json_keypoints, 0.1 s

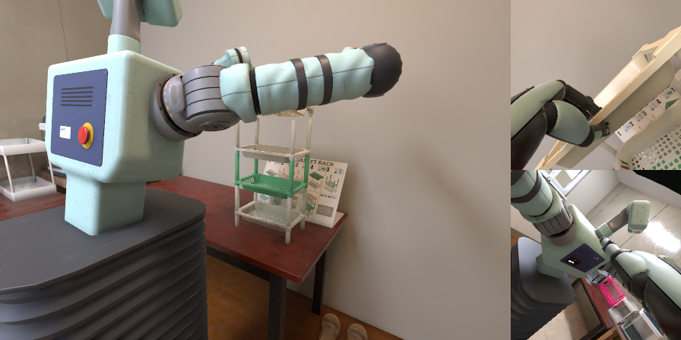R 387 -271 1138, -37 33 -87, -65 58 49, 24, tips 47 87 63, 22 118 84, 4 129 85. L 531 -82 1129, 44 5 -90, -90 -6 -44, 0, tips 12 -34 104, 20 -42 105, 3 -43 105. Base. Camera -263 -567 1109, 81 53 -24, 55 -83 2
{"right": {"points": [431.3, -310.4, 1243.1, 401.4, -284.2, 1127.7, 373.0, -258.6, 1149.2], "thumb": [47.0, 87.2, 62.5], "index": [22.3, 118.4, 84.2], "middle": [3.7, 129.0, 85.2]}, "left": {"points": [478.6, -88.2, 1236.3, 521.9, -82.9, 1124.1, 539.9, -81.6, 1132.9], "thumb": [12.3, -33.6, 103.6], "index": [20.2, -41.6, 104.7], "middle": [3.3, -43.4, 104.6]}, "base": [0.0, 0.0, 0.000]}

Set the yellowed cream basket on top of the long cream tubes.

{"right": {"points": [430.5, -310.4, 1243.3, 400.7, -284.3, 1127.9, 372.2, -258.6, 1149.5], "thumb": [46.6, 86.9, 62.0], "index": [22.7, 121.2, 80.4]}, "left": {"points": [477.6, -86.5, 1242.4, 519.8, -82.1, 1129.7, 537.8, -80.9, 1138.3], "thumb": [16.5, -55.7, 92.7], "index": [14.2, -24.6, 95.0], "middle": [4.2, -31.9, 97.8]}, "base": [-0.2, -0.1, 0.000]}
